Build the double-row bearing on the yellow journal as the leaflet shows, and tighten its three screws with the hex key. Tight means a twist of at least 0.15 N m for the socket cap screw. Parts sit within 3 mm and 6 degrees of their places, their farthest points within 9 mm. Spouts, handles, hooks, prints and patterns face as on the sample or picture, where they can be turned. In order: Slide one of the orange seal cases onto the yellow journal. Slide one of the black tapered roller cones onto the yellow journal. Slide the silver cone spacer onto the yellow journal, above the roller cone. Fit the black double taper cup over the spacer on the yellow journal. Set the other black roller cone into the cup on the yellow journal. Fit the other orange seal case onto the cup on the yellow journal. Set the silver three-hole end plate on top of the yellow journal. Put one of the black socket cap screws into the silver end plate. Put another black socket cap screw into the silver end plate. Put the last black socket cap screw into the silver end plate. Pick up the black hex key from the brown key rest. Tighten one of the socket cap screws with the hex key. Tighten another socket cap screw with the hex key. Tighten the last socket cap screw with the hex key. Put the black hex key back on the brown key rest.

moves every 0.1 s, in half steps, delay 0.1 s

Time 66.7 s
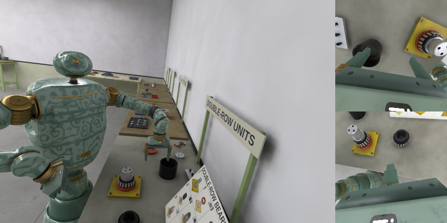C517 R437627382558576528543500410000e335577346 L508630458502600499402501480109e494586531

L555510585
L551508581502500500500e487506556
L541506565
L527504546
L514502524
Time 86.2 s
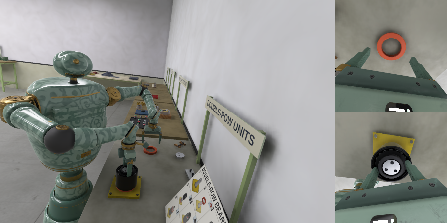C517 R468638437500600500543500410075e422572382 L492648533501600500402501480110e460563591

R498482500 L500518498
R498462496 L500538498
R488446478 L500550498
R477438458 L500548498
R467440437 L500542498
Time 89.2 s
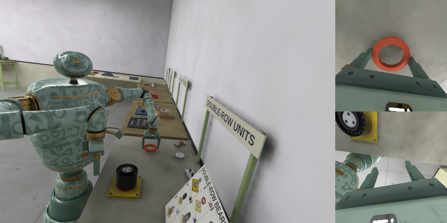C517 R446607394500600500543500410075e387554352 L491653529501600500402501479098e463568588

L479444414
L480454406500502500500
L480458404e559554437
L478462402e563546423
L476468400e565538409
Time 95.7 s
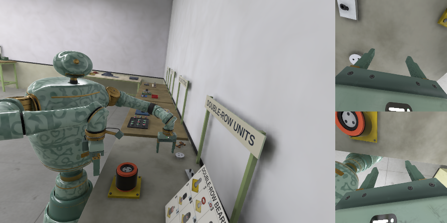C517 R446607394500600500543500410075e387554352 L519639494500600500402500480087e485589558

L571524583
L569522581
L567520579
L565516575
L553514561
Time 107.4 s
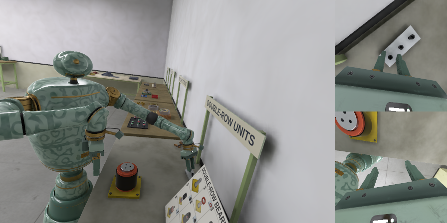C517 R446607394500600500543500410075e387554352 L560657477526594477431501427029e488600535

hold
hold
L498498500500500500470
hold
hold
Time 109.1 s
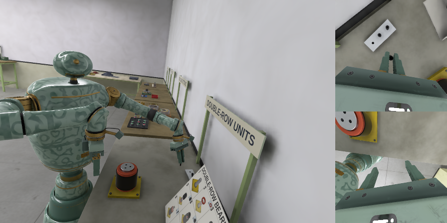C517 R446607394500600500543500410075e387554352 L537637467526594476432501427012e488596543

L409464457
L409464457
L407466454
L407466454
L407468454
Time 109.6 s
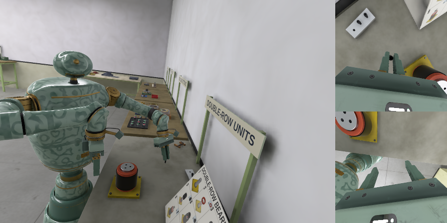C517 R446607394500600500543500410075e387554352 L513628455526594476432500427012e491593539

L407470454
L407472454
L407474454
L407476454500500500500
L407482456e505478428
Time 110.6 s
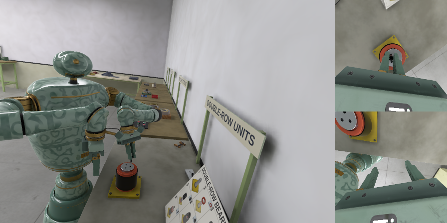C517 R446607394500600500543500410075e387554352 L473620436526594476432501427012e493585511

hold
L500500502
hold
L500504502
L500508502
L498512502
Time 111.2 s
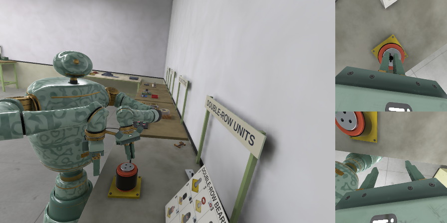C517 R446607394500600500543500410075e387554352 L473621436526594476432500427012e493585511

L498512502
L500510500
L500510500
L498512502
L498512502
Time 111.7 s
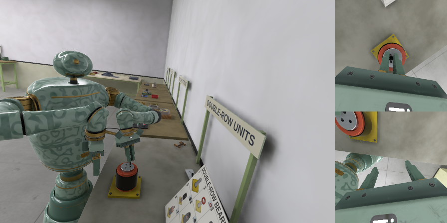C517 R446607394500600500543500410075e387554352 L473624436526594476432500427012e493588512

L500510500
L500510500
L500510500
L500516500
L500500500
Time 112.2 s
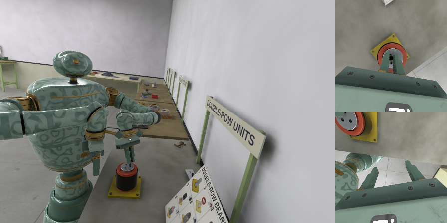C517 R446607394500600500543500410075e387554352 L473626436526593476432500427012e492589512

hold
hold
hold
hold
hold
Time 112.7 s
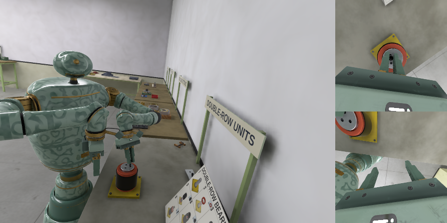C517 R446607394500600500543500410075e387554352 L473626436526594476432500427012e492589512

hold
L502500500
L502502498
L502508498
L500512500
L500512500
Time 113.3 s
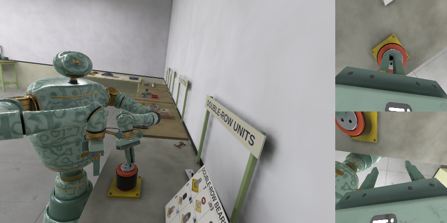C517 R446607394500600500543500410075e387554352 L474627436526594476432500427012e492590512

L500510502
L500510500
L500510500
L498512500
L498510502
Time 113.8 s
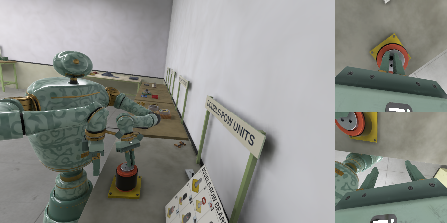C517 R446607394500600500543500410075e387554352 L474631436526594476432500427012e491592513

hold
hold
L500500500500500500510
L500498500500500500507
hold
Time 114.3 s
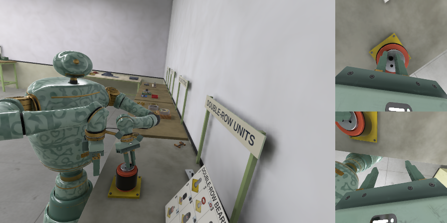C517 R446607394500600500543500410075e387554352 L474631436526594476432500427020e491593513

hold
hold
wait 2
L502480502
L510466506
L542474517
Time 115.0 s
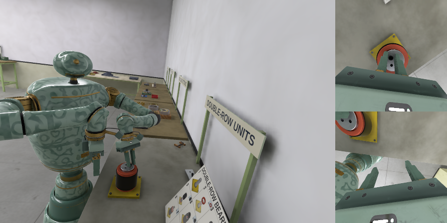C517 R446607394500600500543500410075e387554352 L475627436526594476432500427018e492590513

L574494529e503506554
L593512538e497522564
L599518538500500500511e493522562
L599522538e491518556
L597522538e491514548
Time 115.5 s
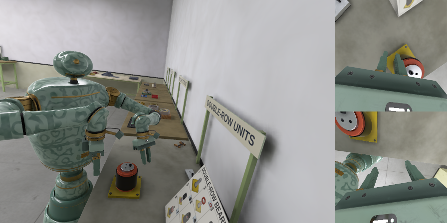C517 R446607394500600500543500410075e387553352 L498629444525594476431500427029e492593528

L597526538
L597526538
L597526536
L597524536
L597524536
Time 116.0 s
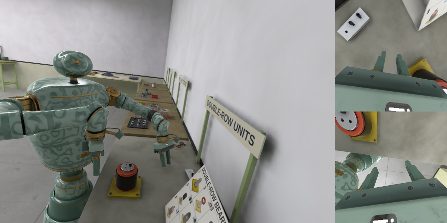C517 R446607394500600500543500410075e387554352 L524636454525594476431500427029e490596536

L597526536
L597526536
L595524536
L593522534
L589522531
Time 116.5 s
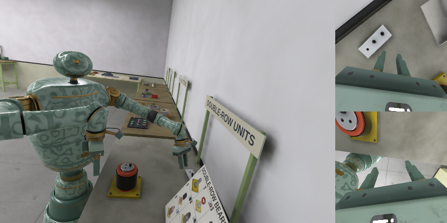C517 R446607394500600500543500410075e387553352 L550643464525594477431500427029e490596533

L572516525
L552510517
L526504506
L508500500500500500500
hold
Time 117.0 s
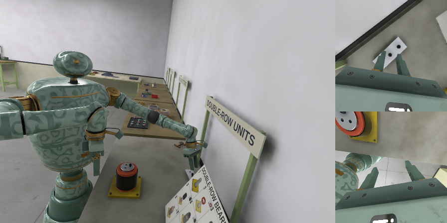C517 R446607394500600500543500410075e387553352 L562646468526594477431501427029e491595527

hold
hold
L498498500
L498506500
L498520500
L498530500
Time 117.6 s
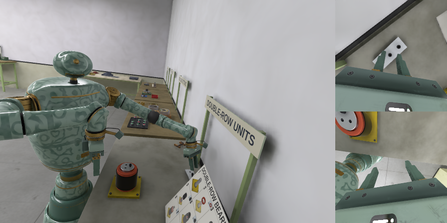C517 R446607394500600500543500410075e387554352 L562648468526594477431501427029e491595526

L498534502
L498532502
L498530500
L498522500
L500510500
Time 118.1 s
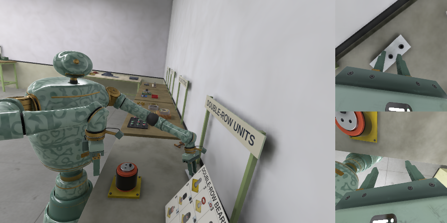C517 R446607394500600500543500410075e387554352 L561656468525594477431500427029e490598525

hold
hold
L498498500500500500470
hold
hold
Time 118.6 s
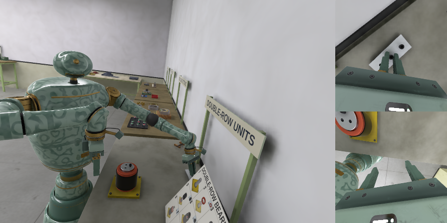C517 R446607394500600500543500410075e387554352 L561656468525594477431500427011e490598525

L500500502
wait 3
L500480500
L496458500500502500500
L476442492500514498500
L454438481500528500500
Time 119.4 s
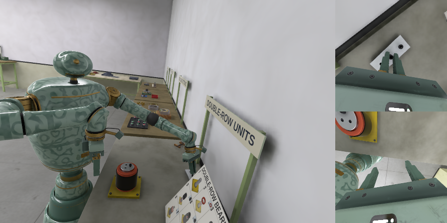C517 R446607394500600500543500410075e387554352 L561652468526594477431501428011e490597526

L438442475500536500500
L428448471500538500500
L423454469500538502500
L420456471500538502500
L421458469500538502500
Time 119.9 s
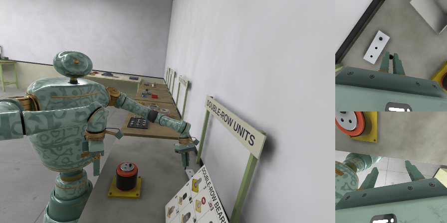C517 R446607394500600500543500410075e387554352 L544637461517594470412501453011e490595535

L419462469500538500500
L419462469500538500500
L419464469500540502500
L419464469500540502500
L417466469500538502500
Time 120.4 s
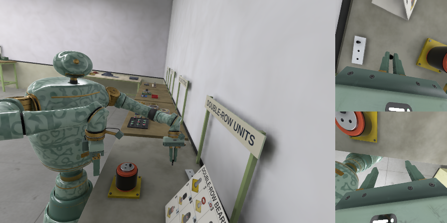C517 R446607394500600500543500410075e387554352 L523628453506594466401501486011e491593536

L417466469500538500500
L415468469500538500500
L415470467500538502500
L417474467502538502500
L417476469502538500500
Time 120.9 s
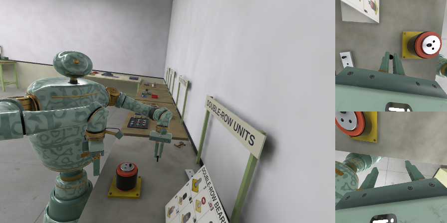C517 R446607394500600500543500410075e387553352 L501620445494594466402501519011e493590530

L414478471500538500500
L414482471500538502500
L415490469500538502500
L415500469500538500500
L418510471500536500500
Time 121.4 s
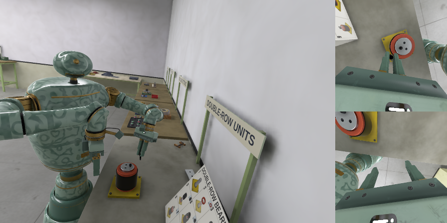C517 R446607394500600500543500410075e387553352 L479616437483594471414501552011e493589519

L436520479500530500500
L458524485498522502500
L478518494
L492506498500504500500
hold
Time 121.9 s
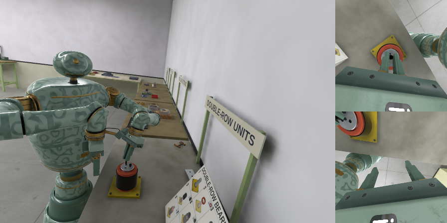C517 R446607394500600500543500410075e387554352 L467620432477594474426501568011e491592514

hold
hold
L500504502
L500508502e496514502
L500510502
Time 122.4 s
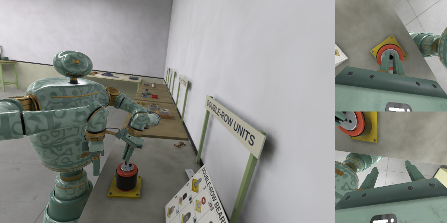C517 R446607394500600500543500410075e387554352 L467621432477594475427501568011e491593514

L502510500
L502512500
L500512500
L498510502
L498510502
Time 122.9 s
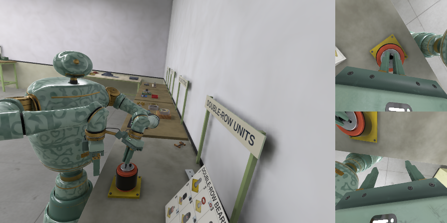C517 R446607394500600500543500410075e387554352 L467624432478594475427501568011e490596514

L500510500
L500510500
L500510500
L498512500
L500512500
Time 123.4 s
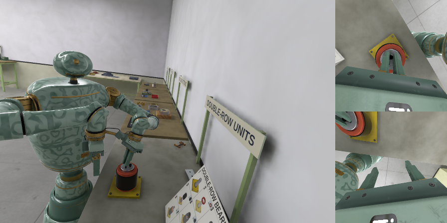C517 R446607394500600500543500410075e387554352 L467627432478594475427501568011e489598514

L500510500
L500510502
L500510502
L498510502
L500504500
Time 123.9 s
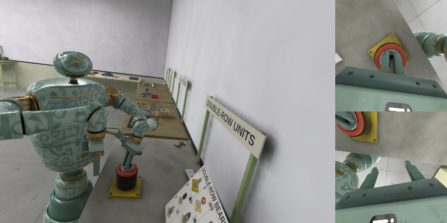C517 R446607394500600500543500410075e387554352 L467630433477594475427500568011e489600515

hold
hold
L500500500500498500510
L500498500500498500508
hold
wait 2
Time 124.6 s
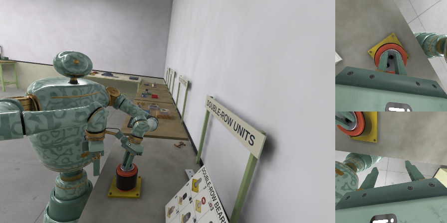C517 R446607394500600500543500410075e387554352 L467630432478594475426500567019e489600515

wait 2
L502478500500498500500
L510460502500494500500
L540462511500480500500
L568480519500468500500
L586494523500460500500e503496540
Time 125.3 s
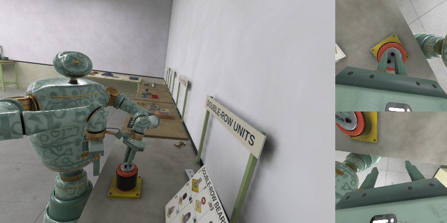C517 R446607394500600500543500410075e387554352 L473624434480594473420500560019e491594519

L588502523500460500500
L588506521500460500500
L586510521500460500511
L588512523500460498500
L588514523500460498500
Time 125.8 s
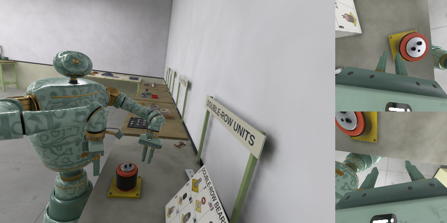C517 R446607394500600500543500410075e387553352 L494625439490594468405500531030e491594526

L588514523500460498500
L586514523498460500500
L586516525498460500500
L586516525500460500500
L586518523500460498500
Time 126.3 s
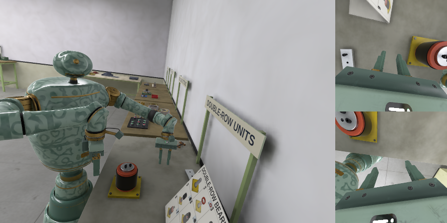C517 R446607394500600500543500410075e387553352 L519629446503594466400500491030e491594530

L586518521500460498500
L584522523500460500500
L584522523500460500500
L586524523500460498500
L584526523500460498500
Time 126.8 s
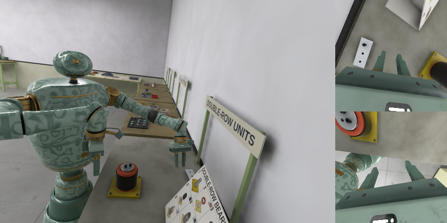C517 R446607394500600500543500410075e387553352 L542635452515594469410500456030e492593527

L582530521500460498500
L578534521500462498500
L564534517500466498500
L546530513500474498500
L524518506500486498500
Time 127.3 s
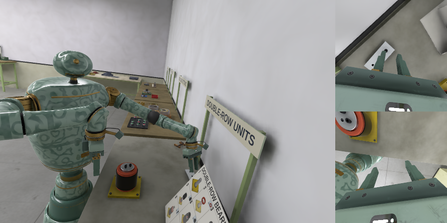C517 R446607394500600500543500410075e387553352 L562643458524594476429500429030e492592516

hold
L500498498
hold
hold
hold
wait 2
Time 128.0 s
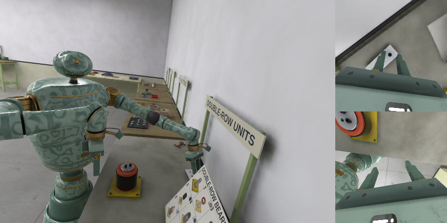C517 R446607394500600500543500410075e387553352 L564645458526594477432501427030e492592515

L498498500
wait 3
L500514502
L500530502
L498538500
L498538502
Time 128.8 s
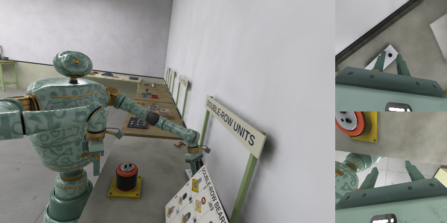C517 R446607394500600500543500410075e387553352 L564649458526594477432501427030e491593514

L498534502
L500528500
L500518500500498500500
hold
hold
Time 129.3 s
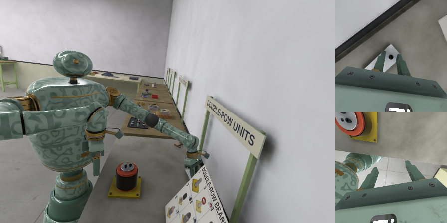C517 R446607394500600500543500410075e387553352 L564656458526594477432501426030e490596512

hold
L498498500500500500470
hold
hold
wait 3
L500478502
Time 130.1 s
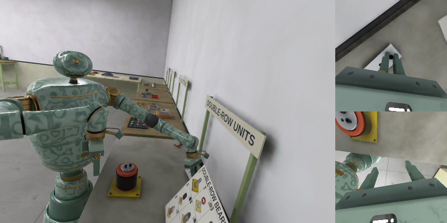C517 R446607394500600500543500410075e387553352 L564656458526594477432501426012e490596512

L496456500
L472438496500504500500
L442432489500506500500
L420434487500506500500
L408440482500506500500
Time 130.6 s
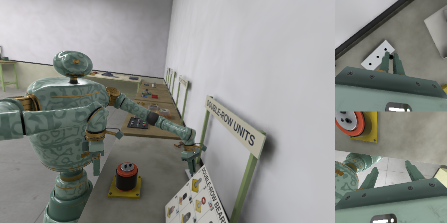C517 R446607394500600500543500410075e387553352 L554642456526593476431501428012e491595524

L402446480500508502500
L400450480500508502500
L400452480500506502500
L398456478502506502500
L398456478502506502500
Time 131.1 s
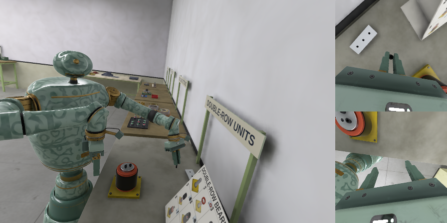C517 R446607394500600500543500410075e387554352 L531630452525593475427501432012e491595532

L398458478500508502500
L396460478500508502500
L396462478500506502500
L394466476500506502500
L392470476502508502500
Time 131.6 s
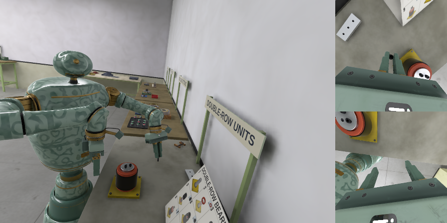C517 R446607394500600500543500410075e387553352 L501619446523593473423501436012e493589530

L392476476502508500500
L390482476500506500500
L392494476500506502500
L400508478500506502500e499496444
L424520485500506502500
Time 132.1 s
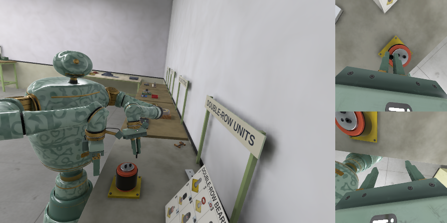C517 R446607394500600500543500410075e387554352 L474616440522594472420501441012e494583518

L450526489
L476516496
L490506500
hold
L500500500
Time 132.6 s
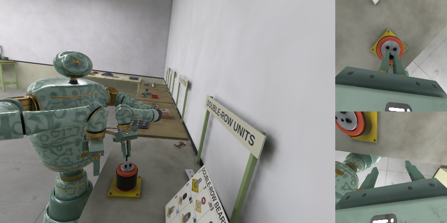C517 R446607394500600500543500410075e387554352 L467620439521594472419500442012e494585514

hold
L500504500
L500508500
L498510502
L498510502
L498510500
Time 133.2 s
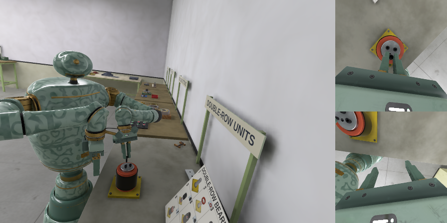C517 R446607394500600500543500410075e387554352 L467622439521594472419500442012e493586514

L500512500
L500512500
L500512502
L498510502
L498510500
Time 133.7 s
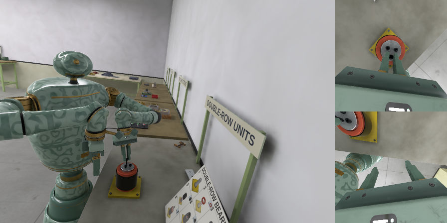C517 R446607394500600500543500410075e387554352 L467625439521594472419501442012e493589515

L500510500
L500512500
L500512502
L498510500
L498510500
